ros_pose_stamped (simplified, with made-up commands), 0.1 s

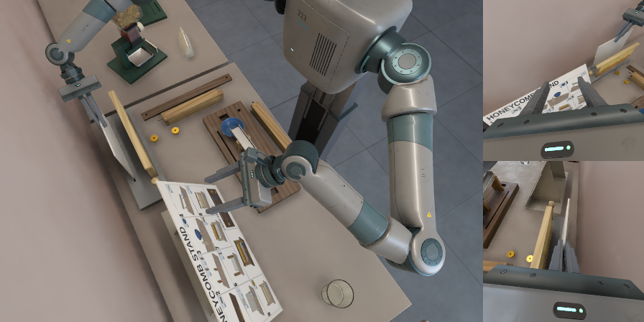R 725 -394 238, 12 69 -71, 98 -19 -1, 5. L 618 135 439, 63 -44 -64, -58 -82 0, 73. Base. Camera 728 370 1178, -28 -32 -91, -76 65 1
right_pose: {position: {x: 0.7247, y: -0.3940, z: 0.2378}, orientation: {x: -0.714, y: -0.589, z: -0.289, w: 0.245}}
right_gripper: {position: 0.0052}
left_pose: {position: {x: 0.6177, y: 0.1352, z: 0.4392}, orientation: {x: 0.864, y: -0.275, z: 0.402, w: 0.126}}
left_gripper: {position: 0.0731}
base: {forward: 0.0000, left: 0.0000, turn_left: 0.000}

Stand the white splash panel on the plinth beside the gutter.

right_pose: {position: {x: 0.7118, y: -0.4203, z: 0.2797}, orientation: {x: -0.712, y: -0.588, z: -0.292, w: 0.249}}
right_gripper: {position: 0.0004}
left_pose: {position: {x: 0.6174, y: 0.1353, z: 0.4391}, orientation: {x: 0.864, y: -0.274, z: 0.402, w: 0.126}}
